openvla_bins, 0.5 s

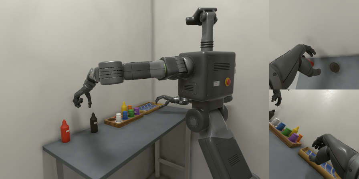R 208 131 1425, -73 62 28, -64 -77 2, 31, tips 15 24 124, 21 70 125, 4 70 125, -12 71 122, -28 73 109. L -318 102 1031, 6 95 31, 98 1 -21, 58, tips 15 -10 125, 24 -83 125, 6 -83 125, -10 -40 66, -21 -39 59. Base. Camera 448, -3 -99 -16

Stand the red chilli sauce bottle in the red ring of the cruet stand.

128 128 128 128 128 128 83 128 128 128 128 128 128 128 128 128 128 128 128 128 128 128 75 146 82 130 88 122 153 128 128 128 128 128 128 128 128 128 128 128 128 128 128 128 128 128 128
